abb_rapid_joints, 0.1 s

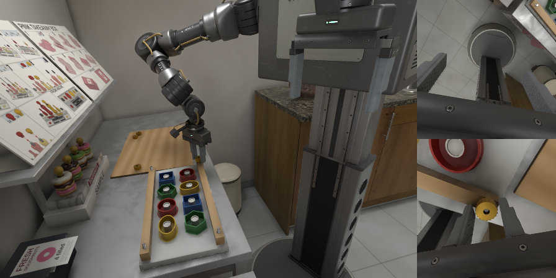R joints 73 54 -122 130 -58 -36 -30, 283 -335 65, 0 0 -100, 15 -99 0, 36. L joints 139 17 -115 144 -48 21 -146, 321 138 396, 0 0 -100, 0 -100 0, 110. Torso joints 895. Base. Camera 681 302 506, -52 -73 -44, -79 61 -8
T_ROB_R: MoveAbsJ [73.0,54.1,-122.0,130.4,-58.2,-36.2,-29.8], vmax, fine, tool0;
T_ROB_R: g_MoveTo 35.9;
T_ROB_L: MoveAbsJ [138.9,16.9,-115.2,143.5,-47.6,21.4,-145.8], vmax, fine, tool0;
T_ROB_L: g_MoveTo 110.0;
Set_torso [895.4];
Set_base [0.0,0.0,0.0];

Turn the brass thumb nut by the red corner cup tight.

T_ROB_R: MoveAbsJ [72.6,54.4,-121.3,130.6,-58.7,-36.2,-60.7], vmax, fine, tool0;
